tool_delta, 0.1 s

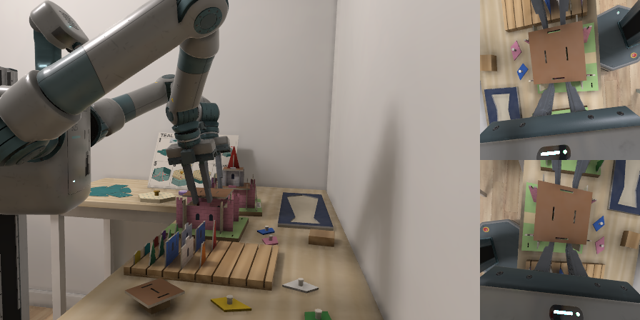R -102 225 1032, 20 96 21, 97 -16 -19, 30. L -78 224 1185, 13 95 -27, -98 17 10, 30. Base. Camera 340, 0 11 99, 100 -3 0

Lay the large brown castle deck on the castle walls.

R503499507500502500500 L503501508500502500500
